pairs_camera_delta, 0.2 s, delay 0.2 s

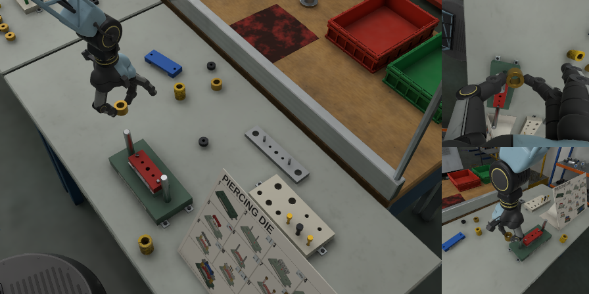R -281 -120 1429, 2 57 82, 67 -62 41, 31, tips 0 -29 175, 30 99 175, 0 25 178, -30 95 176. Base. Camera 2118, 0 -59 -80

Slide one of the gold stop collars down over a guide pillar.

position x=+19 y=+48 z=-37 rotation rx=+0.0 ry=+0.3 rz=+0.4 grip=-14 thumb thumb_x=+0 thumb_y=+18 thumb_z=-7 index index_x=+0 index_y=+0 index_z=+0 middle middle_x=+0 middle_y=-29 middle_z=-11 ring ring_x=+0 ring_y=+0 ring_z=+0
